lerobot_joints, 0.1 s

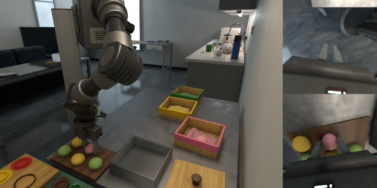R joints -18 66 -109 113 49 -40 23, -95 -402 31, 0 0 -100, 65 -76 0, 48. L joints 87 55 -114 137 -72 -20 105, 329 330 222, -1 0 -100, -90 -44 1, 16. Torso joints 901. Base. Camera -142 -1082 548, 36 85 -38, 92 -40 -1
{"right_j1.pos": -17.9, "right_j2.pos": 65.5, "right_j3.pos": -109.3, "right_j4.pos": 113.3, "right_j5.pos": 48.9, "right_j6.pos": -40.2, "right_j7.pos": 22.9, "right_grip.pos": 43, "left_j1.pos": 86.7, "left_j2.pos": 54.6, "left_j3.pos": -114.0, "left_j4.pos": 136.7, "left_j5.pos": -72.3, "left_j6.pos": -20.1, "left_j7.pos": 105.2, "left_grip.pos": 15, "t1.pos": 900.8, "forward.pos": 0.0, "left.pos": 0.0, "turn_left.pos": 0.0}

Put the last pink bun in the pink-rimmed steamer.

{"right_j1.pos": -19.3, "right_j2.pos": 67.3, "right_j3.pos": -109.4, "right_j4.pos": 117.1, "right_j5.pos": 52.1, "right_j6.pos": -40.4, "right_j7.pos": 19.2, "right_grip.pos": 42, "left_j1.pos": 86.6, "left_j2.pos": 54.6, "left_j3.pos": -114.0, "left_j4.pos": 136.6, "left_j5.pos": -72.3, "left_j6.pos": -20.1, "left_j7.pos": 105.1, "left_grip.pos": 15, "t1.pos": 900.8, "forward.pos": 0.0, "left.pos": 0.0, "turn_left.pos": 0.0}
